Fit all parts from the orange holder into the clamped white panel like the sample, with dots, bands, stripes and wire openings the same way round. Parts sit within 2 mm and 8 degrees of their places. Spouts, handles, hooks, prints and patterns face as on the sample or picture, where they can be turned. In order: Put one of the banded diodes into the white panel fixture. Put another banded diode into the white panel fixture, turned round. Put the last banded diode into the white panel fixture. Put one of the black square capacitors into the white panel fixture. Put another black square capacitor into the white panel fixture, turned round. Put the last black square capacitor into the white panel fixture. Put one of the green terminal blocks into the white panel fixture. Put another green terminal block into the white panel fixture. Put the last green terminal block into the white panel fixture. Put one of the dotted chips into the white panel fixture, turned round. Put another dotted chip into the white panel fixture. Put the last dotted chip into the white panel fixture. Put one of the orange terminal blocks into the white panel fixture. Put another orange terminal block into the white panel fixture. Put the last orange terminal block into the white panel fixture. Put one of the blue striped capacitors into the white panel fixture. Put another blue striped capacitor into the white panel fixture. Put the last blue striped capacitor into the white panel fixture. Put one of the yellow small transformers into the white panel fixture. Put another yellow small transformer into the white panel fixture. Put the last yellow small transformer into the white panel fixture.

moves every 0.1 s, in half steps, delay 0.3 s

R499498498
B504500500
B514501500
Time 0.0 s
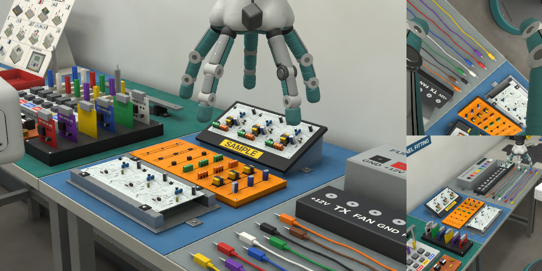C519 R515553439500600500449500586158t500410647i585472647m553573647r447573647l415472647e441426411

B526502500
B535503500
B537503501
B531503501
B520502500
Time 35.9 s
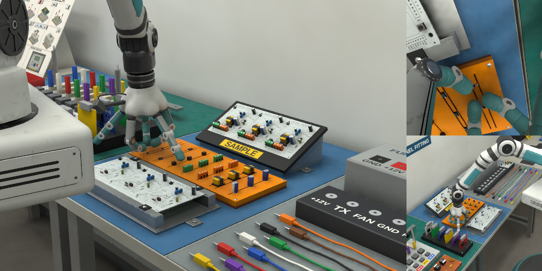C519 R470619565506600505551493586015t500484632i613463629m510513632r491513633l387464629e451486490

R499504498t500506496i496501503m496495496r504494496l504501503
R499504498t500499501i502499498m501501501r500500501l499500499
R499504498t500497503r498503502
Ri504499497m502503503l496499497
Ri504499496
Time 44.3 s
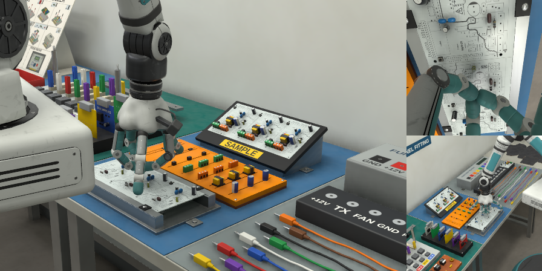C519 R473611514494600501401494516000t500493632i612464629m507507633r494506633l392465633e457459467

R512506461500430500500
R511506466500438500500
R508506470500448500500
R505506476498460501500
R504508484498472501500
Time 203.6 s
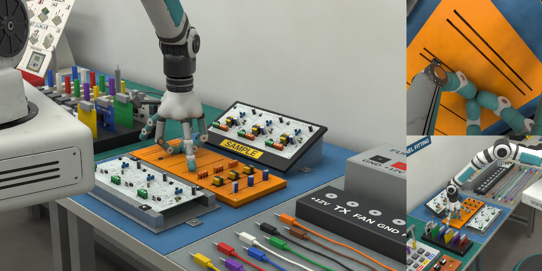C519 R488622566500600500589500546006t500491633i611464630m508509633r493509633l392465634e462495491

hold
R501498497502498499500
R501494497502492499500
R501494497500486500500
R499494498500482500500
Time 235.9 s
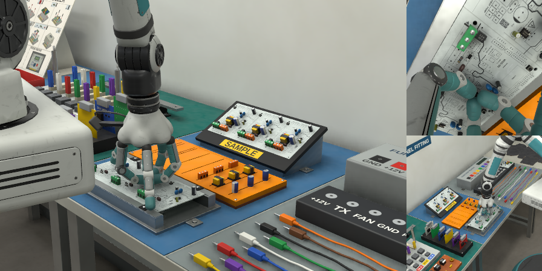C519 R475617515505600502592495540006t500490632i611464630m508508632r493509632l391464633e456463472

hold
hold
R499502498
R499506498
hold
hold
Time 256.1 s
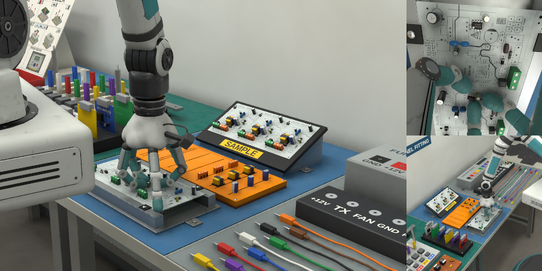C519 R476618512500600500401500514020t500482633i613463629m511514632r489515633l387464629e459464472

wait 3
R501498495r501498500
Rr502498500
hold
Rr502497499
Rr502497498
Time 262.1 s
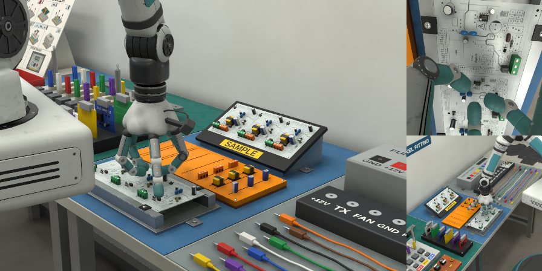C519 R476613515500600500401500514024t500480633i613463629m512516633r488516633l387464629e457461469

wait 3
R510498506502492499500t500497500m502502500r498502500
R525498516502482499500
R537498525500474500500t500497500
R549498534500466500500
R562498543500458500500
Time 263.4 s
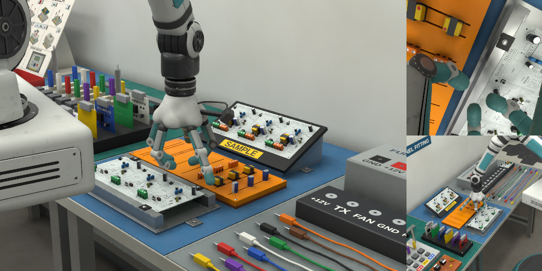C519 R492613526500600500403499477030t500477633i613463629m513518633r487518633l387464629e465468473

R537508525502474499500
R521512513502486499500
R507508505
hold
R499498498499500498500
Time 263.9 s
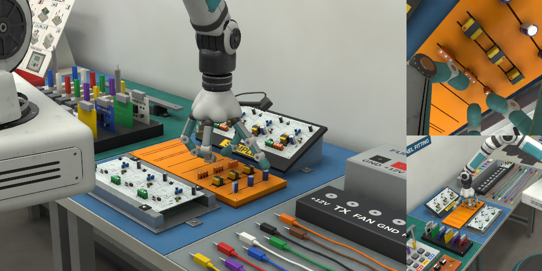C519 R508614538499600500419499442030t500477633i613463629m513518633r486518633l387464629e472477477

hold
hold
R499506498t500502500m499499500r501499500
R499516498t500503499i499500501m499498499r501498499l501500501
R499518498t500502500i501500500m499499500r501499500l500499500
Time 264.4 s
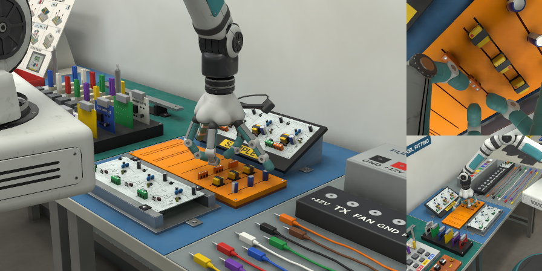C519 R509616539500600499420500440030t500477633i613463629m513518633r486518633l387464629e473479478

R500514496l500499500
R500506496l499500500
hold
hold
R499498498t500503500m498497500r502497500
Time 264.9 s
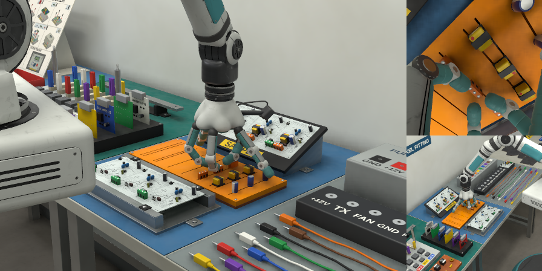C519 R509619539500600500420500440026t500479633i614463629m513517632r487517632l387463629e473482479

Rt500505500m497496500r503496500
Rt500505500m497496500r503496500
Rt500505500m497496500r503496500
Rt500505500m497496500r503496500
Rt500501499i501499499m499499499r501499499l499500499
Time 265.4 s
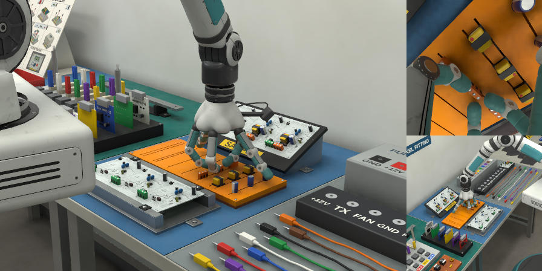C519 R509620539500600500420500440022t500481633i612464630m511515633r489516633l388464630e473482479

Ri499500501l501500501
Ri498500501r501498497l502500501
Ri498501502m499498498l502500501
Rr501499498l501500501
Ri497501503l503501503
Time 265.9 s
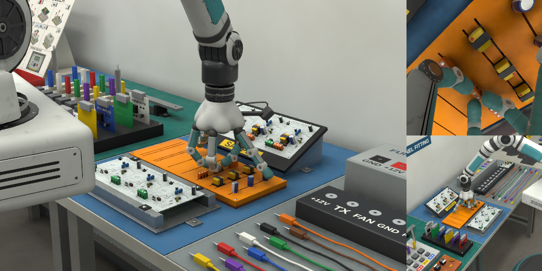C519 R509619539500600500420500440017t500484633i612464630m510514634r490514634l389464631e473482479

Ri498500501m499499499
R499496498r501499499l501501501
R499490498
R499486498
R500486496
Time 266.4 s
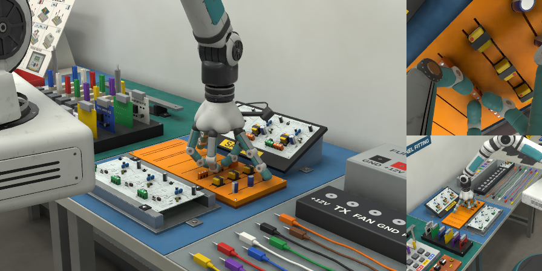C519 R509620539500600500420500440018t500484632i608465633m510514633r490514632l392465634e473482479

R500490496
R499494498
hold
hold
hold
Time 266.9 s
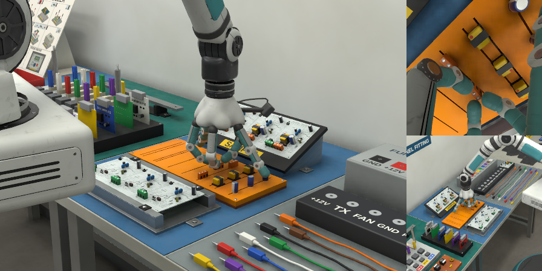C519 R509617538500600500420500440017t500484633i604466637m510514633r490514632l393466635e473480478

R488490491502510499500
R474480483502524499500
R459470473501538502500
R446466466501548502500
R432470458500560500500
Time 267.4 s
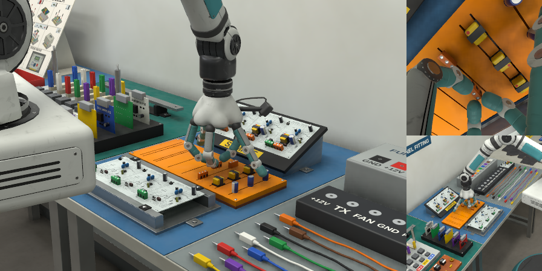C519 R507616538500600500417500444017t500484633i604466637m510514633r490514632l394466635e472479478

R422480452498570501500
R418490450498576501500
R418496450500576500500m498499498r501499500
R418500450500576500500
R421502451501574502500
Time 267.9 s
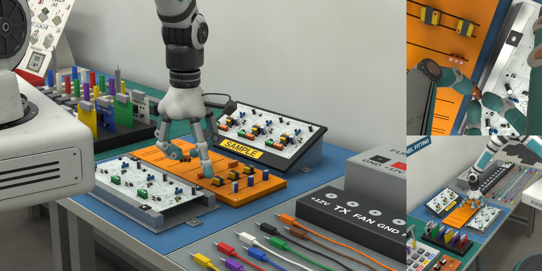C519 R490609528500600500400500496017t500484633i604466637m510514633r490514632l394466635e464466472

R429506457501566502500
R440508463498556501500
R456510472498542501500
R470512480501528502500
R481514488501516502500
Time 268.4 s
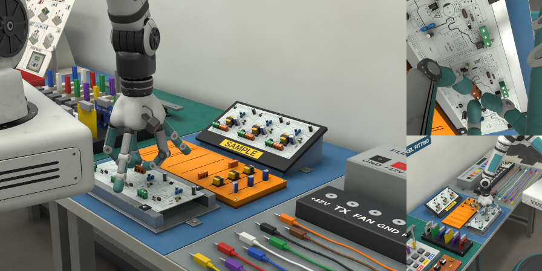C519 R469611515501600501420500559017t500484633i604466637m509514632r490514633l394466635e453459468

R492512493500508500500
R498506497
Rm500499500r501499499
hold
hold
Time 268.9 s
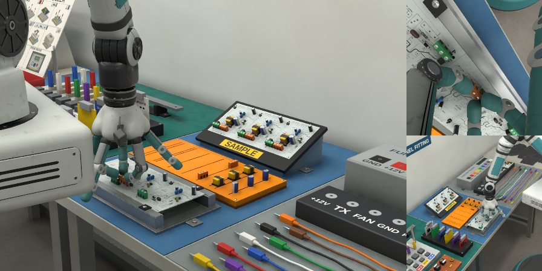C519 R463614512500600500433500574017t500484633i604466637m509514632r490514633l394466635e450459470

hold
hold
R502498499500498500500
R501500497
R498500497
hold
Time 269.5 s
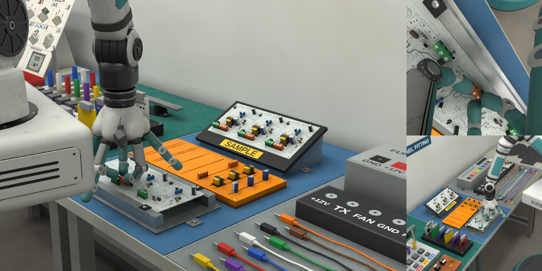C519 R463614512500600500433500574017t500484633i604466637m510514633r490514633l394466635e451459470

R498498497
hold
hold
R501498497
hold
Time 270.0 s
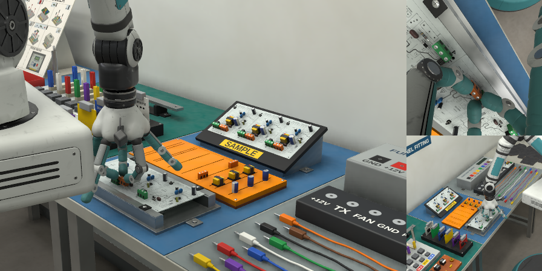C519 R463615512500600500432500573017t500484633i604466637m510514633r490514633l394466635e451459470

hold
R497498499
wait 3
R501502497
R501504497
R499502498
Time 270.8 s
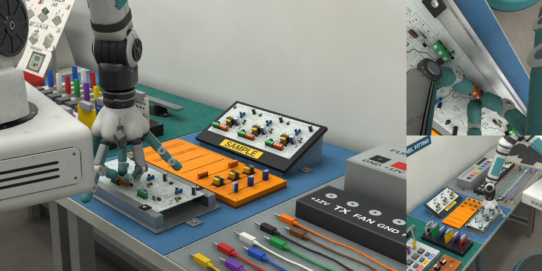C519 R463615512500600500432500573017t500484633i604466637m510514633r490514633l394466635e450459470

hold
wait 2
R499500498
R499502498
hold
hold
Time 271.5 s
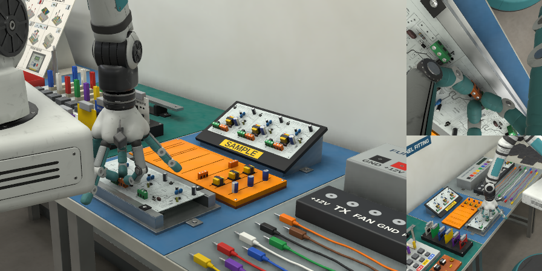C519 R463615512500600500432500573017t500484633i604466637m510514633r490514633l394466635e451460471

Ri504499497m500499500r500499499
Rt500501500i501500499r500499500l499500499
Rt500499500i500499500m500501500r500501500l499500500
Ri499500501m501501500
Rt500499500i498501501m501502500r499502500
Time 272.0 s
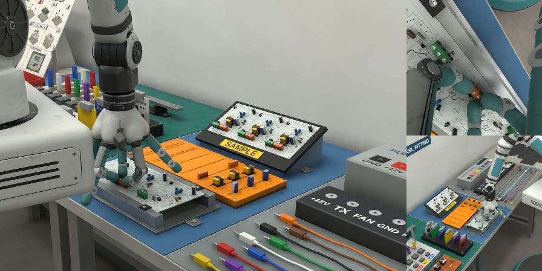C519 R463616512500600500432500573017t500484633i605465636m510513632r490514632l394466635e451460471

Rt500498500i499501501l499500500
Rt500496500m503504501r497504501
hold
Rt500498500m503504501r497503501l501500501
Rt500499500i502499498m501501500r499501500l498499498
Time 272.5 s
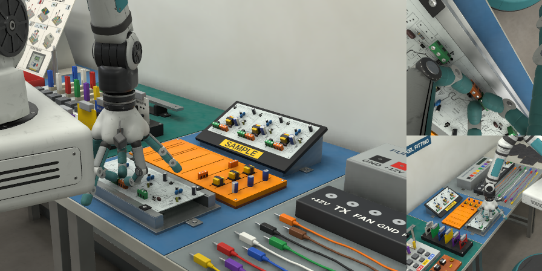C519 R462616512500600500432500573020t500482633i604466637m510515632r490515632l393466634e451460471

Ri505498495l495498496
R501492497i506498495l495498495
R501484497i507498494l495498496
R500476496
R498476497
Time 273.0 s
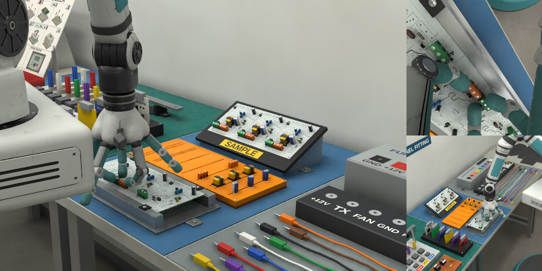C519 R463616512500600500432500573027t500479633i606465635m513518633r487518633l391465633e451460471

R499484498i502500498l498499498
hold
hold
Ri503499497
R502498499t500498500m501501500r499501500
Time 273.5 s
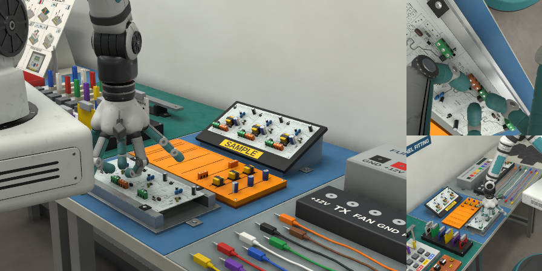C519 R463611512500600500432500573027t500479633i611464631m513518633r487518633l388464630e450457468

R512498505500510500500
R526498513500520500500
R541498523500532500500
R553498532500542500500
R567498540500552500500
R577498546502562499500
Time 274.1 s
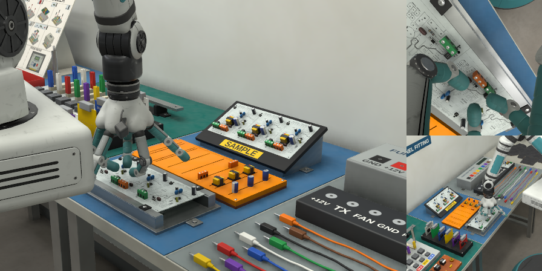C519 R467611514500600500440500580030t500477633i612464630m514519633r487518633l388463630e452459469

R582498550502566499500
R584498551500566500500
R584498551500566500500
R583498552502566499500
R582500550502566499500
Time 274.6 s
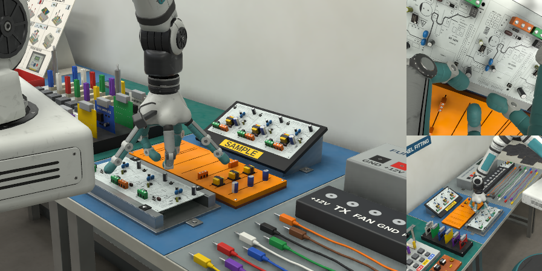C519 R484611525500600500485500599030t500477633i612464630m514519633r487518633l388463630e460465472

R580502547502564499500
R570506541502556499500
R556508533500546500500
R538512522500530500500
R523516512501518497500
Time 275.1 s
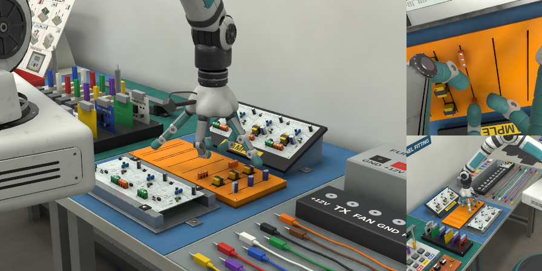C519 R507612540500600500546500589030t500477633i612464630m514519633r487518633l388463630e471477477

R509510504
R502502499502502499500
hold
hold
R499506498t500501500i501500499m499500500
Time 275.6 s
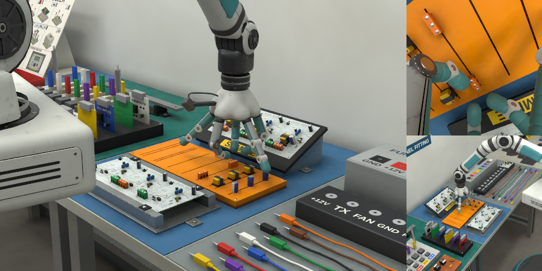C519 R517616546500600500568500573030t500477633i612464630m514519633r487518633l388463630e476486480

R497516499t500504498i500500499m498498499r502498499l501500501
R497518499t500502500i501500499m499499500r501499500l500500499
R499512498t500502499m499498499r501498499
R498506497t500500501i502499498m500499500r500499500
Ri504499496
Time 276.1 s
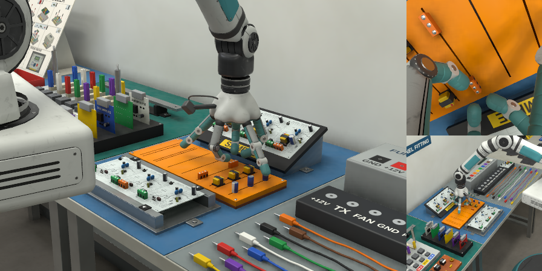C519 R517617546500600500568500573029t500478633i611464631m513519633r487518633l388463630e476487481

Rl498499498
Rl498499498
Rt500502500i503499497m499499501r501499501l496499496
Rt500505500m497496501r503497501
Rm497496500r503496500
R501498497t500505500m497496500r503496500
Rt500505500m496495500r503495500
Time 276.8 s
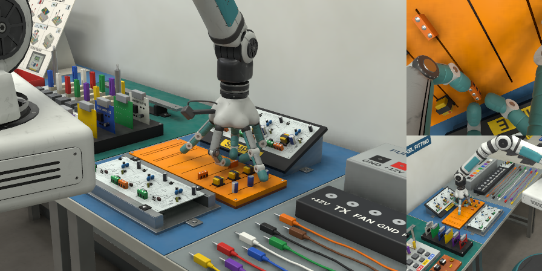C519 R517620546500600500568500573025t500480633i610465632m512517632r488517632l392464633e477488481

Rt500501499m499499499r501499499
Rt500501498i501499499m498498497l498499498
Ri500499500r502499497
Ri499500500l499500499
Ri499500501l499500499
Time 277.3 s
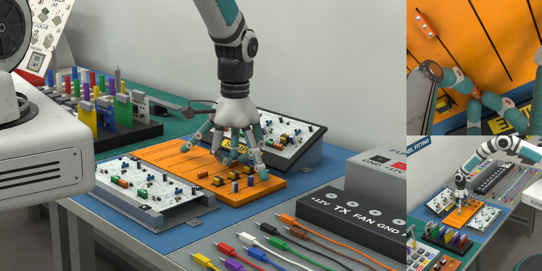C519 R517619546500600500568500573017t500485634i610465632m510514635r490514635l391465633e477488481

hold
Rt500501500i497501503
R499496498i499501501l498499498
R499492498
R499488498
R499486498
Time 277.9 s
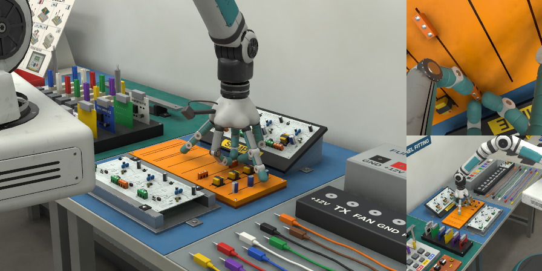C519 R517620546500600500568500573017t500484632i609464633m510514633r490514633l394466635e477488481

R500488496
R500492496
hold
hold
R490492487500490500500
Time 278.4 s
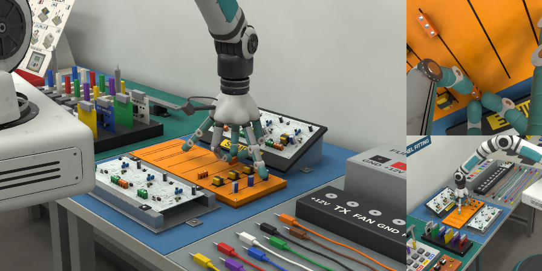C519 R517617546500600500568500573017t500484633i607466635m510513633r490514633l394466636e476487481

R482484476500480500500
R472478463500470500500
R462474450500460500500
R451474438500450500500m499499499r500499499
R443476429500442500500
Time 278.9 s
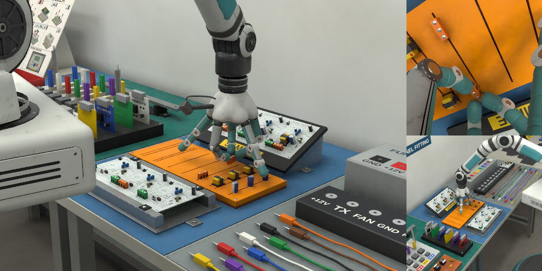C519 R515616544500600500563500578017t500484633i607466635m510513633r490514633l394466636e475484479

R440486424498436501500
R438494420498434501500
R437498418500432500500
R437498418500432500500
R439500422498434501500
